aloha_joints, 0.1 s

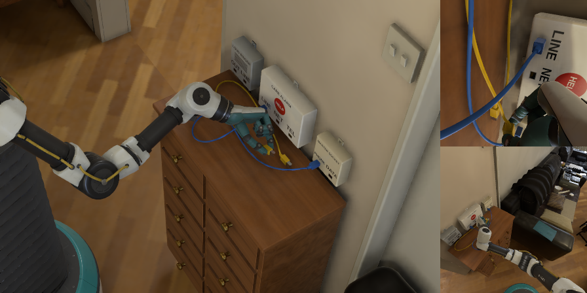R joints 22 30 80 -25 -65 -10, 501 -599 55, -19 -83 -53, 98 -18 -7, 2, tips 14 35 124, 16 58 125, 6 45 63, -10 42 57, -22 42 51. Torso joints 334. Base. Camera -473 -1175 1511, 49 36 -79, 62 -79 2
[0.385, 0.519, 1.390, -0.433, -1.140, -0.183, 0.02, 0.014, 0.035, 0.124, 0.016, 0.058, 0.125, 0.006, 0.045, 0.063, -0.010, 0.042, 0.057, -0.022, 0.042, 0.051, 0.334, 0.000, 0.000, 0.000]

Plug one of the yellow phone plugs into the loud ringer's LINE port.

[0.418, 0.444, 1.466, -0.455, -1.209, -0.495, 0.00, 0.016, 0.043, 0.121, 0.017, 0.049, 0.122, 0.006, 0.045, 0.063, -0.010, 0.042, 0.057, -0.021, 0.042, 0.051, 0.334, 0.000, 0.000, 0.000]
